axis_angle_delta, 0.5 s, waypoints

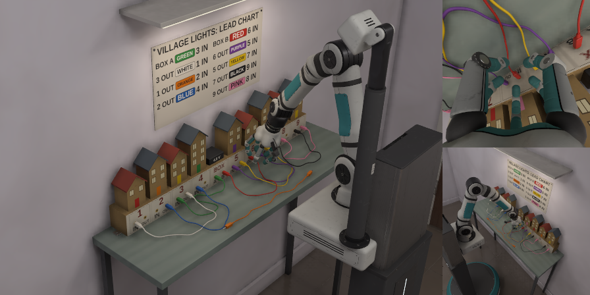R 541 -110 937, 37 0 -93, 93 3 37, 51, tips 0 -33 146, 32 -10 147, 20 27 147, -20 27 146, -32 -10 146. Base. Camera -800 1597 2229, 58 -64 -50, -74 -67 1

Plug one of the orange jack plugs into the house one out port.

position: -5.8 11.9 0.8; rotation: -0.33 0.33 0.88 35.3; gripper: 5.1; thumb: 0.0 0.0 0.0; index: 0.0 0.0 0.0; middle: 0.0 0.0 0.0; ring: 0.0 0.0 0.0; little: 0.0 0.0 0.0
base: 0.0 0.0 0.0
